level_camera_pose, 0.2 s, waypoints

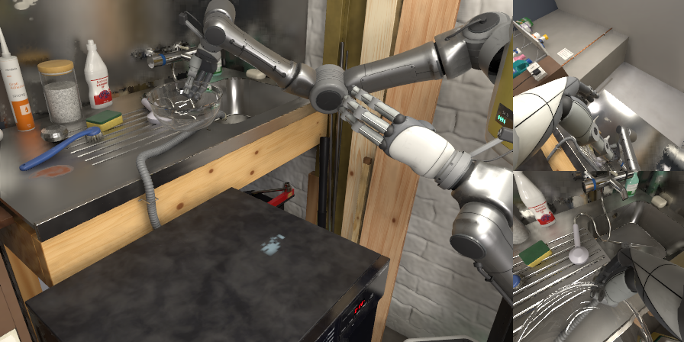R -196 375 1179, -44 83 -35, 1 39 92, 0, tips 17 41 134, 25 54 135, 7 58 135, -11 60 132. L 206 249 700, -37 -17 91, 81 42 41, 104, tips 9 10 133, 25 -112 135, 7 -113 135, -11 -113 131. Camera 628, 0 47 88, 100 0 0
R451594545456583465501539592000t500500500i500500500m500500500r500500500 L551562425463483591581542541104t500500500i500500500m500500500r500500500

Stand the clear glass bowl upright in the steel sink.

R453593559454583468508540591000t505540479i494475486m499491495r500492497
